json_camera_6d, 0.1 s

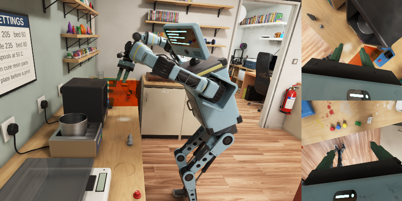R -136 -352 1648, -7 94 33, -9 -33 94, 110. L -186 -128 1153, -34 94 6, -68 -29 68, 52. Camera 543, 7 -94 -33
{"right": {"position": [-0.136, -0.352, 1.648], "rotation": [-0.993, -0.036, -0.113, -0.095, -0.331, 0.939], "gripper": 0.110}, "left": {"position": [-0.186, -0.128, 1.153], "rotation": [-0.653, -0.186, -0.734, -0.678, -0.289, 0.676], "gripper": 0.052}}

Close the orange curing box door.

{"right": {"position": [-0.136, -0.352, 1.648], "rotation": [-0.993, -0.036, -0.113, -0.095, -0.331, 0.939], "gripper": 0.110}, "left": {"position": [-0.173, -0.144, 1.165], "rotation": [-0.588, -0.074, -0.805, -0.768, -0.262, 0.585], "gripper": 0.052}}
